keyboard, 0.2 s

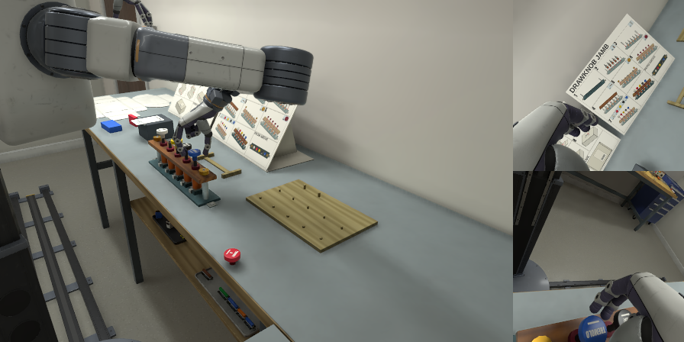R -174 374 947, -1 100 -2, -100 0 9, 45, tips 16 16 124, 24 76 126, 6 77 125, -10 42 58, -22 40 53. L -434 76 1362, 0 100 0, -99 0 -13, 96, tips 15 12 123, 21 -106 124, 4 -106 125, -13 -107 122, -28 -104 102. Base. Camera 509, 0 42 91, 100 1 0

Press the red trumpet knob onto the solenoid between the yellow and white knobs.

R> r6 s1 x1 thumb 0 1 0 index -1 -1 -1 middle 0 -3 0 ring 0 0 -1 little 1 -1 4
